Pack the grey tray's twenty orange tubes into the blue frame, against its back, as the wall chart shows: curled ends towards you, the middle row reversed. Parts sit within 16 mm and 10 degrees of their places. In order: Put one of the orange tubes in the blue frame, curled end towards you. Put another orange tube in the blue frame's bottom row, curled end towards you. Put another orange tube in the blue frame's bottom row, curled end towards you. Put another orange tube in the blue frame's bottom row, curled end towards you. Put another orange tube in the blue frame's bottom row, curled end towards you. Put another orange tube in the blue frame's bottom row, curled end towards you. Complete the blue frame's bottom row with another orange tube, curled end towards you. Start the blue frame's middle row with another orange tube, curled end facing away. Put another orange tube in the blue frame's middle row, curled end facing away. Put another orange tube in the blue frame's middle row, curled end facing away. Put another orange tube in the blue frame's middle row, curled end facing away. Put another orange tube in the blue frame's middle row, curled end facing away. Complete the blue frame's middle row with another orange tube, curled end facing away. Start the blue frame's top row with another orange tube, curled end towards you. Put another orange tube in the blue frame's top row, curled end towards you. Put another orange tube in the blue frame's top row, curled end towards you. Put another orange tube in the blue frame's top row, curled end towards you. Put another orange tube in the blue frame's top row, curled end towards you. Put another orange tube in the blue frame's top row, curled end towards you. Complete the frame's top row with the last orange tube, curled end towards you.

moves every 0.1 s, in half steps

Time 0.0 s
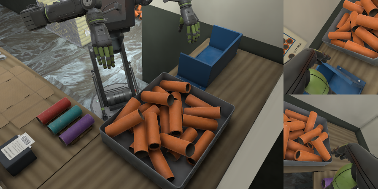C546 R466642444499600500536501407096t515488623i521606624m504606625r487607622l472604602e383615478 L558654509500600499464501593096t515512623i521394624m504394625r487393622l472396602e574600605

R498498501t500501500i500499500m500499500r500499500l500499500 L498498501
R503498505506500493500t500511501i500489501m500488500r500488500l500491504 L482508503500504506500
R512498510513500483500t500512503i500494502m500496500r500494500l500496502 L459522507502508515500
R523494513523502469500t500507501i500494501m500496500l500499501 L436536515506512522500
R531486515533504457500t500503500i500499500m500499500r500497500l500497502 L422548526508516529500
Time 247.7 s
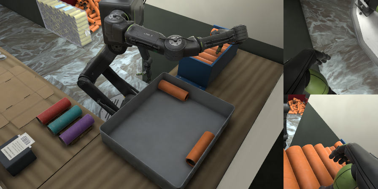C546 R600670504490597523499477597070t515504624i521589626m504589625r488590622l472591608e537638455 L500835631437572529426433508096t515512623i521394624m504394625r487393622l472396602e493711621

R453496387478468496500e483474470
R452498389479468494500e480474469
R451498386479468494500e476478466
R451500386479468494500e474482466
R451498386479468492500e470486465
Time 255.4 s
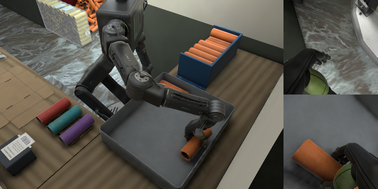C546 R562711384528593477428536559047t516516624i521578625m504578625r487579621l472577609e499641399 L501835608437572529426433507096t515512623i521394624m504394625r487393622l472396602e493711598

R518422563505516505500t498514498i500493499r501497500
R526420584507520506500t498513498m500497499l500498500
R532422594509524507500
R535422597509526507500t499515498l500497501
R533424597509524507500t499516497r500497500l500498501e536474519
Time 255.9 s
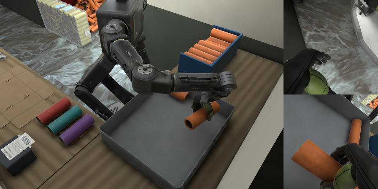C546 R569690407518596478440528575048t516515624i521578625m504578625r488579622l472576609e504635401 L500835608437572529426433507096t515512623i521394624m504394625r487393622l472396602e493711599

R533426598509524507500t499517497i500492499m500496499e538472521
R532430600511526505500l501500500e540476522
R533438603511526505500t499518497e539480525
R536446608511528505500i500491499e542484528
R538456610512530503500e541488530 Le495502503
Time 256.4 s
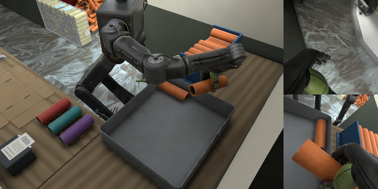C546 R578673436508598484460517590048t516515624i521578625m504578625r487579622l473577609e515628407 L501835608437572529426433507096t515512623i521394624m504394625r487393622l472396602e494711598

R538464615512530503500e539490532
R536478616513530504500i500492499m501496500e537498531
R538488617514530502500e538502534 Le499500502
R538496615512530501500e536504535
R538498615513530499500e537502537
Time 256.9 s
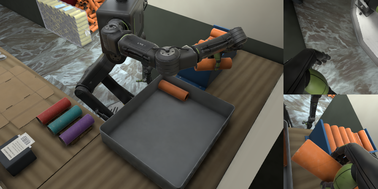C546 R589669468502600494487506599048t516515624i521578625m504578625r488579622l473577609e526627417 L501835608437572529426433507096t515512623i521394624m504394625r487393622l472396602e493711598

R537498619515530500500e535504539
R536500616515532498500t498517497m500496499l499500500e535506539
R538500617513532497500e532504542
R537498614514530496500i500493499e531502544
R538498617512530495500l501499500e532500550
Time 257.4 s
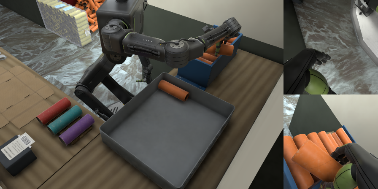C546 R599669501502600506516494598048t515515624i521578625m504578625r487579622l472578609e536628429 L501835609437572529426433507096t515512623i521394624m504394625r487393622l472396602e493711599

R538500617512532495500e530498554
R537502614512532493500e528496556
R537504614512530493500e529492566
R537506614512530493500
R537510614511532491500
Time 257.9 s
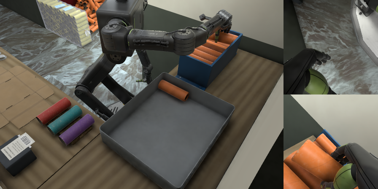C546 R610671534509598515543483589048t515515624i521578625m504578625r487579622l473577609e544626447 L501835608437572529426433507096t515512623i521394624m504394625r487393622l472396602e493711598

R534512607511530491500
R531512596509526490500
R522508569506518493500
R515504544504512495500e505510543
R507502519502508494500e503512519
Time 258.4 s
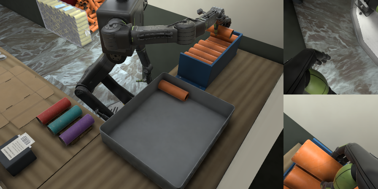C546 R616674555517597518557475578048t515515624i521578625m504578625r487579622l473577609e548626466 L501835609437572529426433507096t515512623i521394624m504394625r487393622l472396602e493711598

R501500504
R499498498t500517497
hold
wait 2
R497498495
hold
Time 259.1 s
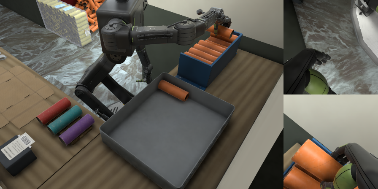C546 R617674554518597518558474578048t515515624i521578625m504578625r487579622l473577609e548627466 L501835608437572529426433507096t515512623i521394624m504394625r487393622l472396602e493711598

R497498495
hold
hold
R505514497500502500500t500514498i500494499e501518504
R514532496499504498500t500505500i500498500m500499500r500499500l499500500e504538509
R516548494499504498500t500499500i500501500m500501500r500501500l500501500e501554511
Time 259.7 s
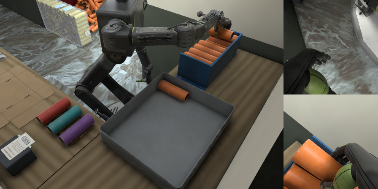C546 R618678554519597517558474577048t516515624i521578625m504578625r487579622l472577609e548631467 L500835609437572529426433507096t515512623i521394624m504394625r487393622l472396602e493711598

R514552494i500501500e503552513
R514552496m500501500r500501500
R511544497l500501500
R508532500
R506518502t500494500i500506500m500506500r500506500l500508500
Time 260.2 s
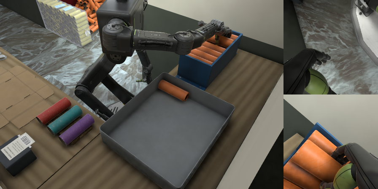C546 R622691553520597517559474577051t516513624i521579625m504580625r487580622l472579609e548642470 L501835608437572529426433507096t515512623i521394624m504394625r487393622l472396602e493711599

R504508501t499492500i500509500m500507500r500507500l500509500
R501502498t499493500i500507500
Rt500498500i500502500l500503500
Rm499506500
hold
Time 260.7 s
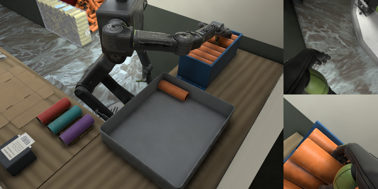C546 R623692553520596518559474576064t515507624i521587625m504584625r487587622l472589609e548644471 L501835609437572529426433507096t515512623i521394624m504394625r487393622l472396602e493711598

Rt500501500m499506500
R499498502
R504490507m500506501
R508478515
R508464517
R501452511498496501500t500497500i500506500m500510500r500503500l500503499
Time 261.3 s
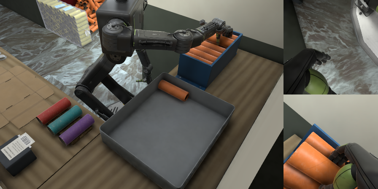C546 R625688555520596517559474576063t515507624i521584625m504586625r487587622l472589609e548642475 L501835608437572529426433507096t515512623i521394624m504394625r487393622l472396602e493711598

R480450484495478505500i500506500m500510500
R455452452493456509500i500503500m500501500
R439458429491438510500m500496500e498486448
R430466422489428509500e501472461
R428468422487424509500e500470477
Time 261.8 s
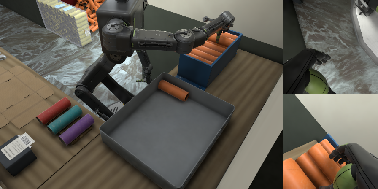C546 R613677543507599515523484596071t515504624i521590625m504590625r487590622l472591608e548637466 L501835608437572529426433507096t515512623i521394624m504394625r487393622l472396602e493711598

R428474424485424508500e500476494
R427478426485424508500e499478502
R426482423484424506500
R425486421481424501500
R425492421482424499500e494472476
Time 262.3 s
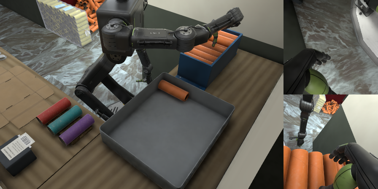C546 R594672522496600501455498589070t515504624i521590625m504590625r487590622l472591608e548632462 L501835608437572529426433508096t515512623i521394624m504394625r487393622l472396602e493711598

R424494423482422497500e494470469
R424496423483424495500e491482458
R423502420483424493500e486484446
R423506420484424491500e479468440
R423514420485424487500e474460437
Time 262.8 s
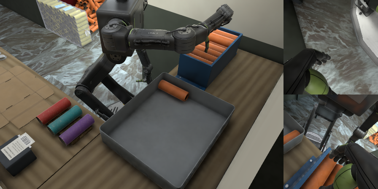C546 R575673501508599487408513537070t515504624i521590625m504590625r487590622l472591608e544625448 L501835608437572529426433507096t515512623i521394624m504394625r487393622l472396602e493711598

R423524420487424486500e467456433
R421536418491424487500e459454430
R422546416493424488500e456474427
R424558416494424486500e453500422
R426564417496426484500
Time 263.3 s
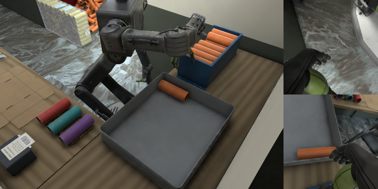C546 R555683479530595494410527466070t515504624i521590625m504590625r487590622l472591608e533617428 L500835608437572529426433507096t515512623i521394624m504394625r487393622l472396602e493711598

R431564420500430485500
R438558431501438488500
R454542450502454492500
R470528467501468496500
R486512484
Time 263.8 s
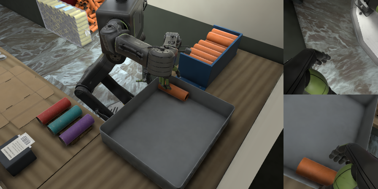C546 R541697464539591514441536427070t515504624i521590625m504590625r487590622l472591608e518624410 L500835608437572529426433507096t515512623i521394624m504394625r487393622l472396602e493711598

R495502496500496500500
hold
hold
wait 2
R502500501
hold
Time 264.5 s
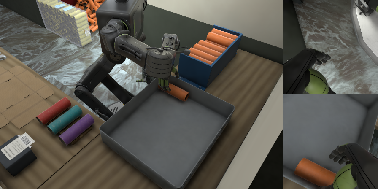C546 R541697464538591514443536426070t515504624i521590625m504590625r487590622l472591608e517624409 L500835608437572529426433507096t515512623i521394624m504394625r487393622l472396602e493711598

hold
hold
R496508493
R491522487501500502500
R493538490
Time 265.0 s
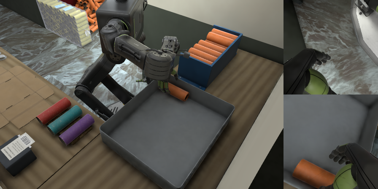C546 R540701462537592515442536427070t515504624i521590625m504590625r487590622l472591608e516626408 L500835608437572529426433507096t515512623i521394624m504394625r487393622l472396602e493711598

R499550496e508520502
R503550503e514524508
R505542505e516524511
R504532507
R505524505
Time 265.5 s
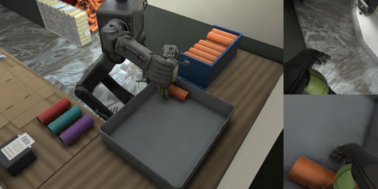C546 R541712463537591515442536427072t515503624i521590625m504590625r487590622l472591608e519632410 L500835608437572529426433507096t515512623i521394624m504394625r487393622l472396602e494711598

R497514497
R489506487
R485504479t499505501
R482502476t499508501
R486496484t499510501
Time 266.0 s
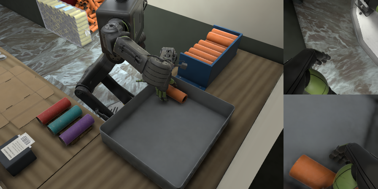C546 R538713459538591516442536427073t516502624i521590625m504590625r487590622l472591608e515633407 L500835608437572529426433507096t515512623i521394624m504394625r487393622l472396602e494711598

R494488492t498510501
R506484508t499502500
R515490521t500498500
R518502524
R512514516t501504500i500493500m500494500r500495500l500495501
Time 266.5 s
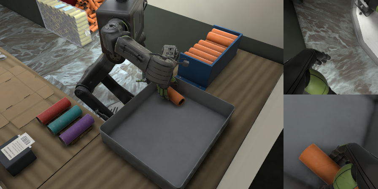C546 R541712463537592515442536427069t515505625i521590625m504589625r487590622l472591609e519632410 L500835608437572529426433507096t515512623i521394624m504394625r487393622l472396602e494711598

R506524508t500509500i500487500m500488500r500489500l500489501
R501528502t500510500i500488500m500488500r500489500l500489500
R500520500t500508500i500495500m500495500r500495500l500497500
Rt500502500r500494500l500496500
Rt501512498i499494499m500499499r500497500
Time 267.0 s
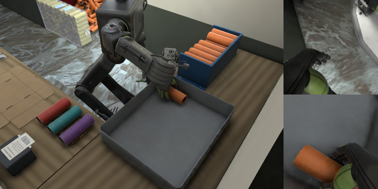C546 R541717463537592515442536427052t515512625i521579625m504578625r487577622l472579610e520635411 L500835608437572529426433507096t515512623i521394624m504394625r487393622l472396602e494711598

Rt502522497i499489499m500496499
R500502500t502525495i499487498m500495499
Rt502526495i500484498m500492499r500496499l500498500
R501496498l500496500
R502476494t501524496
R505450491t501522496i500486498m500494499
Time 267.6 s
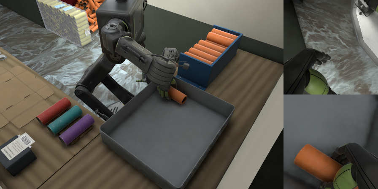C546 R541715463537592515442536427048t516514625i521578625m504576625r487575621l472575610e520634411 L501835608437572529426433507096t515512623i521394624m504394625r487393622l472396602e494711598

R504420493t500519497i500488498m500495499r500498500l500500499
R503396497t500516498i500490499m500496500
R503382503500502500500t499514498i500491499m500497500
R507380510498510501500t499513498l500499500e493428509
R524394534496532505500t499512498i500492499e530430542
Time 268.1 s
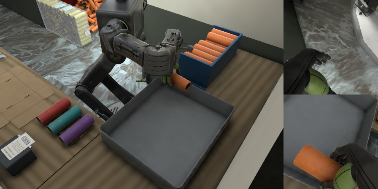C546 R543688463538592513440535428049t515513624i521578625m504576626r487575621l472575609e515618409 L501835608437572529426433507096t515512623i521394624m504394625r487393622l472396602e493711598

R543414562495554509500t500511499m501498499r500499500
R557446578495570511500t500512499
R564474584494578513500t500514498i500492499m500498499
R565488585496580515500t500516498i500491499m500497500r500498500e570500599
R566490583498580514500t500518498i499490499e557506593
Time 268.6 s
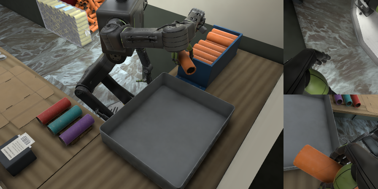C546 R557675481526595486405523478049t515513624i521578625m504576625r487575622l472575609e534611433 L501835608437572529426433508096t515512623i521394624m504394625r487393622l472396602e493711598

R565490580501580513500e547516584
R565490579503580513500t500516498m500496499e539522577
R566490577505580512500t500515498i500490499e532524571
R564492574507580512500t500513499i500491499m500497499e525526565
R565492572509578511500t500512499i500492499e521528560
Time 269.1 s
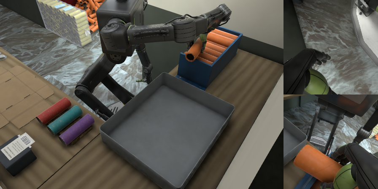C546 R574672503498598478414510551049t515513624i521578626m504576625r487575622l472575609e545617454 L501835609437572529426433508096t515512623i521394624m504394625r487393622l472396602e493711598

R565490572510580509500
R564490574510580507500m500498500e511540541
R563492572513580506500t500514499e511548526
R562492569513582504500e507540510
R562490569514582502500e502518499
